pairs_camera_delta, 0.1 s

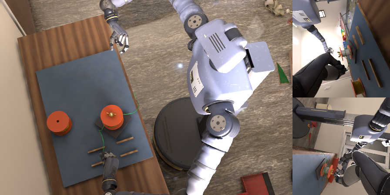R -147 -239 1536, -28 94 20, 93 32 -20, 37, tips 15 21 124, 24 72 126, 6 73 126, -10 40 66, -22 39 60. L -204 272 1426, -66 -39 64, -63 75 -19, 0, tips 17 -47 124, 25 -51 126, 7 -47 126, -10 -43 56, -22 -41 51. Base. Camera 2355, 1 -36 -93

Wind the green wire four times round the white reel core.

R: position x=+0 y=+0 z=+0 grip=-1 thumb thumb_x=+0 thumb_y=+0 thumb_z=+0 index index_x=+0 index_y=+0 index_z=+0 middle middle_x=+0 middle_y=+0 middle_z=-1 ring ring_x=+0 ring_y=+0 ring_z=+0 little little_x=+0 little_y=+0 little_z=+0 | L: position x=+50 y=+0 z=-1 rotation rx=+2.4 ry=-0.3 rz=+6.6 thumb thumb_x=+1 thumb_y=-20 thumb_z=-9 index index_x=-4 index_y=+12 index_z=-5 middle middle_x=-2 middle_y=+11 middle_z=-6 ring ring_x=+0 ring_y=+0 ring_z=+0 little little_x=+1 little_y=+0 little_z=+0 | base forward=+0 left=+0 turn_left=+0.0
